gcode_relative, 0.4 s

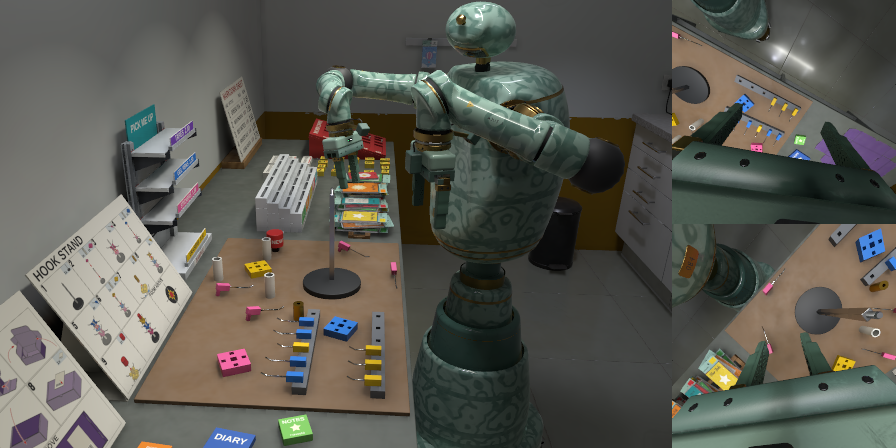R 387 -20 1061, -15 16 -98, 73 69 0, 45. L 338 429 1148, 0 0 -100, 0 100 0, 110. Base. Camera 714 1417 1549, -18 -91 -38, -98 20 0

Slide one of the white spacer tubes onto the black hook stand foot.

T1 G91 G1 X90.8 Y3.5 Z-61.6 A10.5 B8.8 C-35.0 S45.3
